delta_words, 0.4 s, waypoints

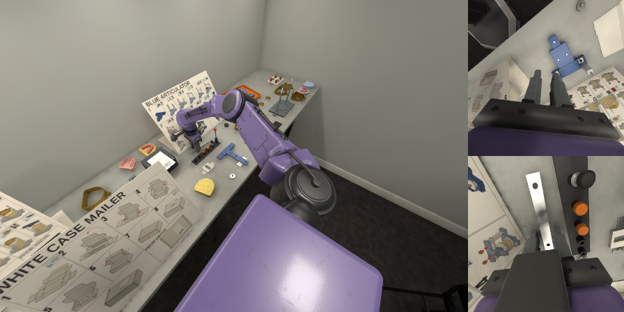R -214 659 574, 0 100 0, 72 0 -70, 29. L -520 462 -183, 0 100 0, -99 0 -16, 20. Base. Head -53 52. Camera 673, 0 79 62, 100 0 0

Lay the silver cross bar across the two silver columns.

R right 0 close 29 L right 0
